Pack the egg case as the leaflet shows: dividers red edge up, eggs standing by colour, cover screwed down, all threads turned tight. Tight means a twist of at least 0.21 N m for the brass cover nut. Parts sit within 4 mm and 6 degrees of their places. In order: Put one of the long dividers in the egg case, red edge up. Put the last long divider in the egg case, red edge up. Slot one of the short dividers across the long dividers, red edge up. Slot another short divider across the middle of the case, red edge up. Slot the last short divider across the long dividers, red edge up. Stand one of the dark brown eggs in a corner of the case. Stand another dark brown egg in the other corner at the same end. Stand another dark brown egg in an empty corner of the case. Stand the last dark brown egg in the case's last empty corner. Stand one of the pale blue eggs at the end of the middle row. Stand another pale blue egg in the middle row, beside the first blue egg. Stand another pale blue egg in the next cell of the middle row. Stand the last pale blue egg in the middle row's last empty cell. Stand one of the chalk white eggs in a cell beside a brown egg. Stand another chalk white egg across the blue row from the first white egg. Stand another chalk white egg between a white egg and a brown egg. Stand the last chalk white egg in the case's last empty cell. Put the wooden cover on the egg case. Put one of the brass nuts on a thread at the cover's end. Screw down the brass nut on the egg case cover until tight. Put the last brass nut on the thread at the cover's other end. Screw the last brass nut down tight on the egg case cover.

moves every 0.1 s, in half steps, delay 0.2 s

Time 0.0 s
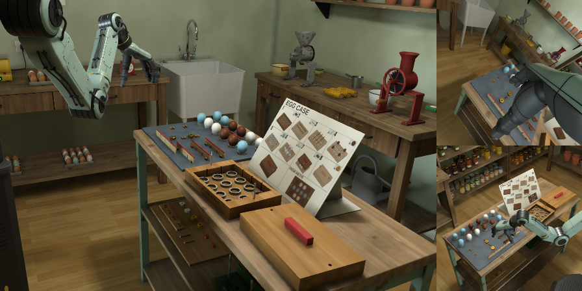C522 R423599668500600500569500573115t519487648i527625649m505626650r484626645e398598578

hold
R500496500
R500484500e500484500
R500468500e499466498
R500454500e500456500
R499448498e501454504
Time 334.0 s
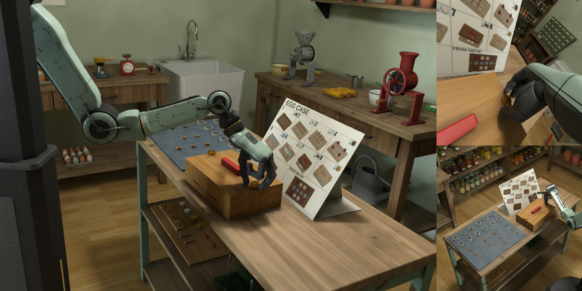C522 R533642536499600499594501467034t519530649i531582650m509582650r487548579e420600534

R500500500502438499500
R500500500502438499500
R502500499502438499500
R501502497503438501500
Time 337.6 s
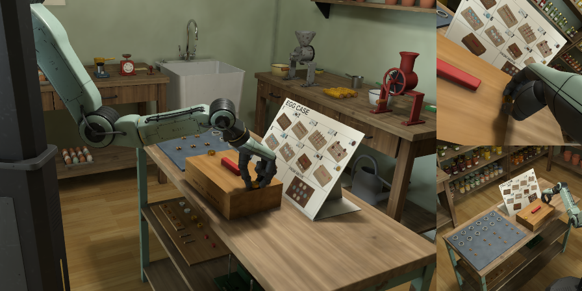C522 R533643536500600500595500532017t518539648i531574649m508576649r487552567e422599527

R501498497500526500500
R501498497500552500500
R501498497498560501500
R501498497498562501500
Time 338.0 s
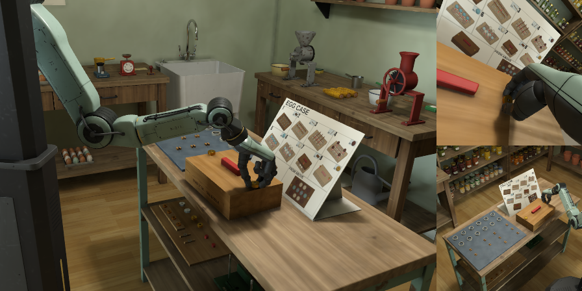C522 R533643536500600501599500513017t517539648i531574649m508576649r487552567e419601529

R501498496500550500500t507533486m499482492
R501496496498524501500
R501496496498508501500
hold
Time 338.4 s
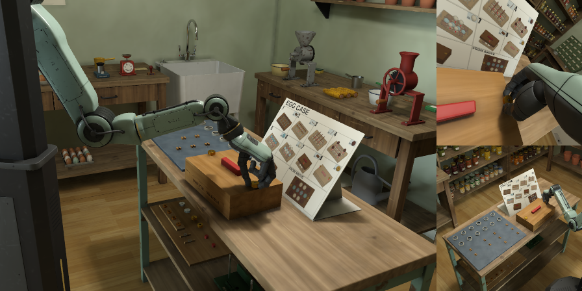C522 R533643537500600500598500479017t517538648i531573649m508576649r487552567e418601533

hold
R501498496498526501500
R501498496499552503500t508534486
R500498494500544500500
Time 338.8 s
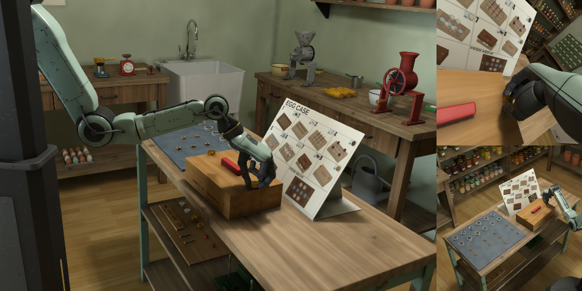C522 R534643537500600500594500466017t515538648i531573649m508576649r487552567e419601534

R500496494498520501500
Rt511535486i497486495
hold
R500498494501502502500
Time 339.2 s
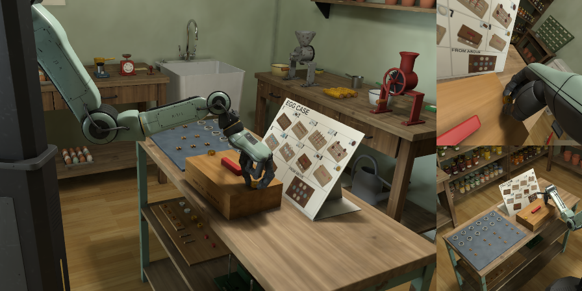C522 R534643537500600500588499453017t516538648i531573649m508576649r487552567e420600536

R500498494501522502500
R498498494501550502500
R498498494498548501500
R498498494498524501500
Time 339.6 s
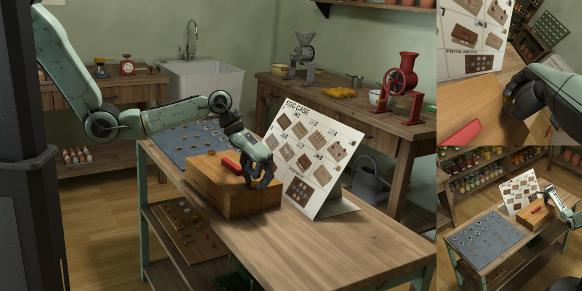C522 R534643537500600501579500438017t517538648i531573649m508576649r487552567e423599538

hold
hold
R498498492499516503500
R498498494499526503500
